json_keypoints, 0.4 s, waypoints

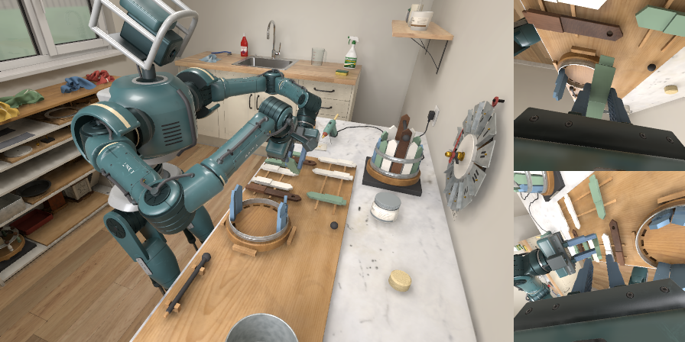R 457 15 1107, 1 62 -78, -7 -78 -62, 24. L 461 98 1028, -2 -62 -79, 100 -7 3, 30. Base. Camera 637 -705 1501, -30 80 -53, 93 36 2
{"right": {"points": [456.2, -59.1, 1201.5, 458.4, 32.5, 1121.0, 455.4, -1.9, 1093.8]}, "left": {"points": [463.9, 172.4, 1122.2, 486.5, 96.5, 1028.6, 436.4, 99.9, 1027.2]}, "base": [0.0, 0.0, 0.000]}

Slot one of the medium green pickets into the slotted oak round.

{"right": {"points": [455.7, -59.0, 1195.0, 455.7, 35.4, 1117.7, 455.5, 1.8, 1089.2]}, "left": {"points": [457.5, 171.0, 1123.2, 477.3, 93.6, 1031.3, 436.2, 93.8, 1031.5]}, "base": [-0.1, 0.0, 0.000]}
